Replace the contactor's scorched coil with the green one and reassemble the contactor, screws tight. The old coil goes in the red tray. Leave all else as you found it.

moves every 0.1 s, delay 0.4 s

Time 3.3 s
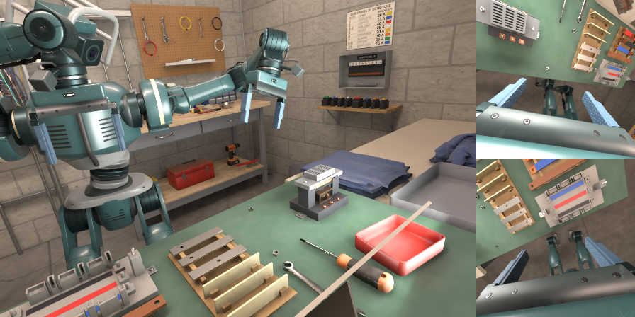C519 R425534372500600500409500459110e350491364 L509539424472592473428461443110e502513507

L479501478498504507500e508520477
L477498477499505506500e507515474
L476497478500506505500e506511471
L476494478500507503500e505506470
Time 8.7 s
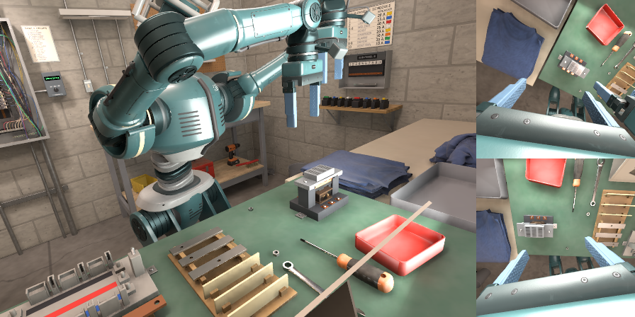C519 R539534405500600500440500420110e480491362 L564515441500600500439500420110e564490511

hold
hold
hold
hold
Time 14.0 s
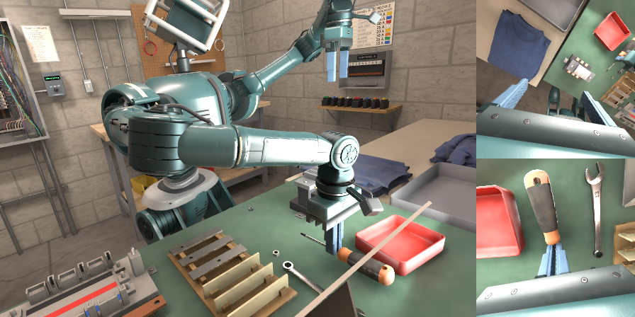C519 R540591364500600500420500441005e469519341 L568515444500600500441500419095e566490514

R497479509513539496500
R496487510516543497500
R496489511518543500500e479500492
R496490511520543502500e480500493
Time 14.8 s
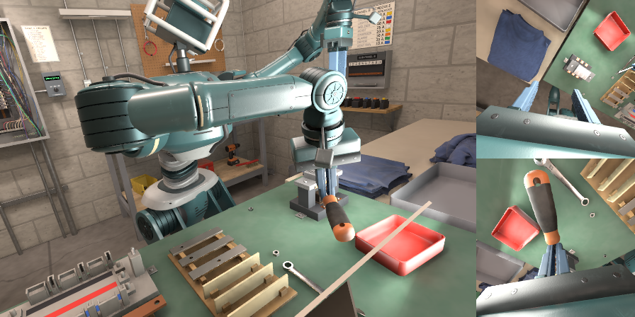C519 R538564370515596525403509522005e455511336 L568515444500600500441500419066e566490514

R496490511526537512500e480502496
R496489510527536514500
R495489510528535515500
R495491511530533517500
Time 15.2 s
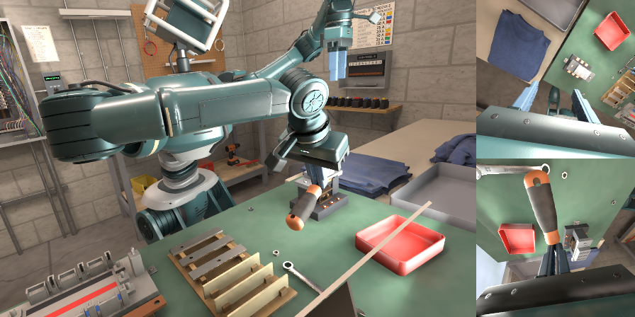C519 R536560374526587541430487571005e448513333 L568515444500600500441500419066e566490514

R495491510531530519500
R495491510532528520500
R495491510533526521500 L499500499
R495491509534524523500e486504500 L493499493e497493495
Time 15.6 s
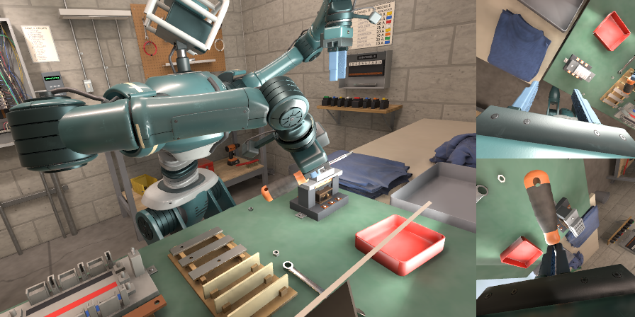C519 R534555379538571559490440579005e437515331 L568515444500600500441500419066e566490514

R495492509534522523500e487504500 L487498484e493485490
R495492509535519524500e488507500 L479497474e489477481
R494493509536516526500 L472497466500499500500e488478472
R494493508536513526500 L468497460e489482464
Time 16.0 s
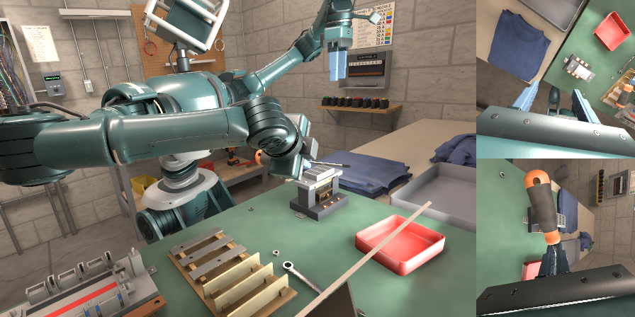C519 R531551384546552572541416535005e431518331 L568515444500600500441500419066e566488513

R494494508536511526500 L466497457500499500500e488486459
R495495507535509525500 L464496456e486488457
R495495507531506523500 L464496456499499500500e483490456
R496496505524504518500 L464496456e480491456
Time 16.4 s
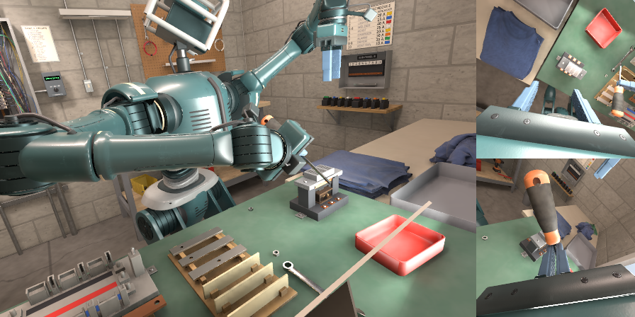C519 R529548388552531580574437477005e426521331 L558514431500600500442500418066e561479501

R498498503516502512500 L465497457500499500500e477493456
R499499502508501505500 L467497460e475496459
L470497463e475499463
R500499500500500500500 L477498472e479500472
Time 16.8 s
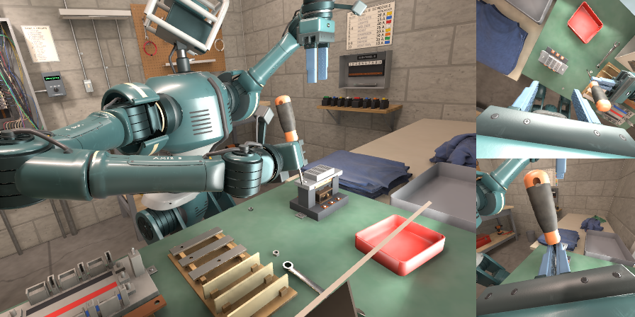C519 R527545391554510583584488447005e424525331 L542512411500600500443500418066e553474481

L484499481499499500500
L493499490
hold
hold
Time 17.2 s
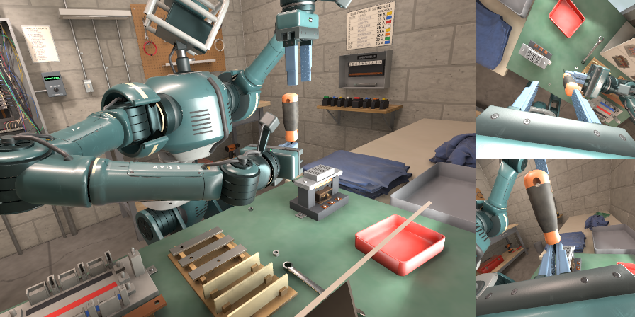C519 R526545391555505583583500445005e424525331 L529511395500600501444501417066e545473467

L500500501
hold
hold
hold
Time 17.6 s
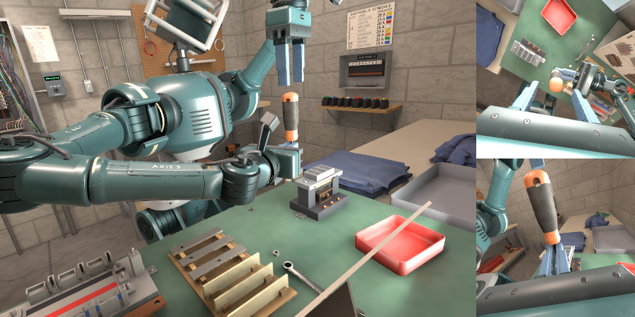C519 R526545391555505583583500445005e424525331 L525510390500600500445500417066e541474461

L499509500
L498519500
L499526499
L499530499
L499532500e508508500
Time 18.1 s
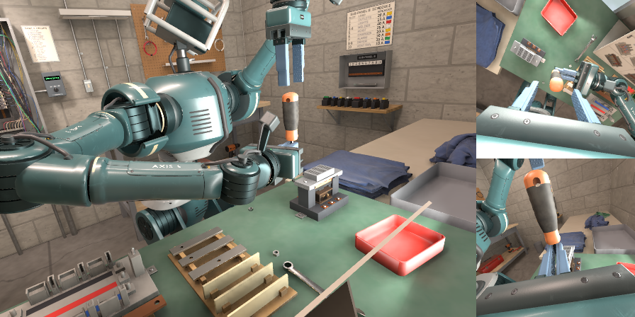C519 R526545391555505583583500445005e424525331 L525511390500600500445500417066e542474462

L499530500e507507500
L499526500e507507499
L500520500e505506499
L500512500
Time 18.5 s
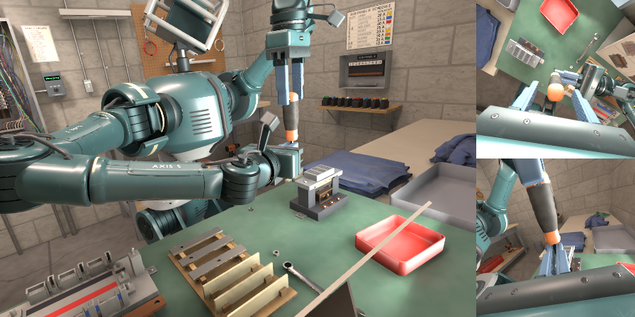C519 R526545391555505583583500445005e424525331 L525523390500600500445500417066e546478462

hold
hold
L500499500500500500460
L500500500500500500460
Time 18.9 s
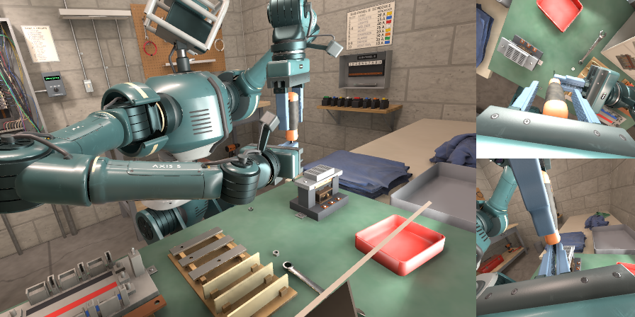C519 R526545391555505583583500445005e424525331 L525534390500600500445500417066e548480461

L500500500500500500460
L500500500500500500460
L500500500500500500460
L500500500500500500462
